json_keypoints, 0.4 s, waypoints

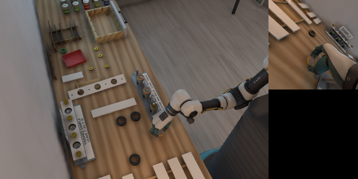R 474 -256 28, 2 0 -100, 99 17 2, 33, tips 16 22 124, 24 70 125, 6 69 125, -10 40 61, -21 40 55. Base. Camera 798 242 1158, -21 -56 -80, -94 35 0
{"arm": {"points": [471.2, -257.0, 147.9, 447.7, -260.8, 27.4, 499.5, -252.0, 28.5], "thumb": [15.7, 22.0, 123.9], "index": [23.8, 69.6, 125.1], "middle": [6.3, 69.5, 125.2], "ring": [-9.9, 40.4, 61.3], "little": [-20.8, 39.9, 55.3]}, "base": [0.0, 0.0, 0.000]}

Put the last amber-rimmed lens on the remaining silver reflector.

{"arm": {"points": [465.9, -284.4, 229.1, 450.2, -286.4, 108.7, 487.5, -281.4, 109.6], "thumb": [17.1, 41.3, 119.1], "index": [22.8, 60.5, 122.9], "middle": [6.1, 60.2, 121.9], "ring": [-9.8, 41.3, 56.8], "little": [-21.1, 40.6, 52.2]}}
